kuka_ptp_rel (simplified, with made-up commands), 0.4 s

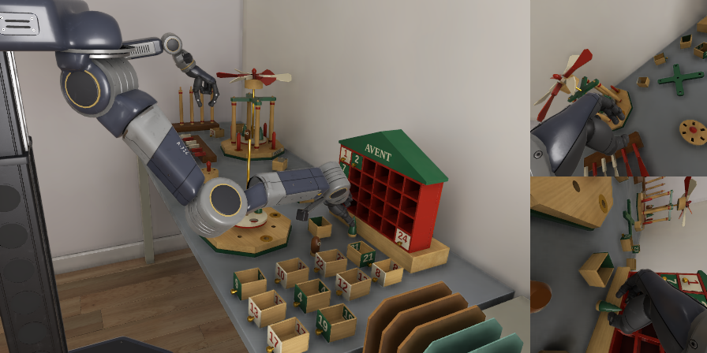R joints 38 49 -62 56 80 -45 -105, 672 -199 55, 64 -8 -77, 12 99 0, 17, tips 15 24 124, 15 69 125, 6 43 74, -10 41 66, -21 39 59. L joints 87 85 -81 93 82 -62 6, 485 450 254, 0 0 -100, -100 0 0, 26, tips 15 -26 125, 24 -67 125, 7 -67 125, -10 -40 66, -21 -39 59. Torso joints 581. Base. Camera 23 -1005 568, 41 83 -37, 90 -43 4

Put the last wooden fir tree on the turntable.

R: PTP_REL {A1 -5.30, A2 1.02, A3 3.46, A4 -9.57, A5 4.85, A6 1.43, A7 -7.88}
R: GRIP(12.7)
R: SET_thumb({thumb_x 0.2, thumb_y 2.0, thumb_z 0.6})
R: SET_index({index_x 0.2, index_y -3.2, index_z 0.7})
L: PTP_REL {A1 0.08, A2 0.00, A3 0.02, A4 0.09, A5 0.01, A6 -0.01, A7 0.00}
